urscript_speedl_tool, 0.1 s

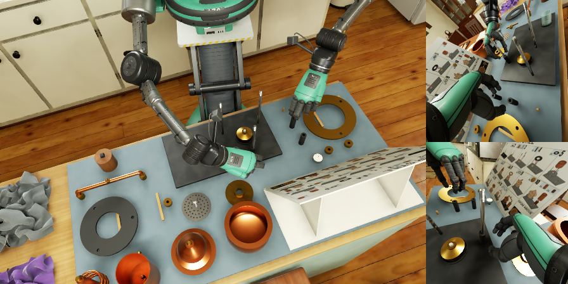R 53 861 457, 21 88 43, 92 -3 -38, 30, tips 15 24 124, 23 70 125, 6 70 125, -10 40 66, -21 39 60. L 216 810 601, 0 100 -1, 51 1 86, 35, tips 15 -22 125, 24 -72 125, 6 -72 125, -10 -40 66, -22 -39 60. Base. Camera 929, -6 85 52, 100 7 0

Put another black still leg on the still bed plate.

speedl(in_tool([0.000, 0.000, 0.000, 0.00, 0.00, 0.00]), a=5) # right
rq_move(175) # right
set_thumb([0.000, 0.000, 0.000]) # right
set_index([0.000, 0.000, 0.000]) # right
set_middle([0.000, 0.000, 0.000]) # right
set_ring([0.000, 0.000, 0.000]) # right
set_little([0.000, 0.000, 0.000]) # right
speedl(in_tool([0.013, 0.007, 0.046, 0.00, 0.00, 0.00]), a=5) # left
rq_move(161) # left
set_thumb([0.000, 0.000, 0.000]) # left
set_index([0.000, 0.000, 0.000]) # left
set_middle([0.000, 0.000, 0.000]) # left
set_ring([0.000, 0.000, 0.000]) # left
set_little([0.000, 0.000, 0.000]) # left
set_base([0.000, 0.000, 0.00])
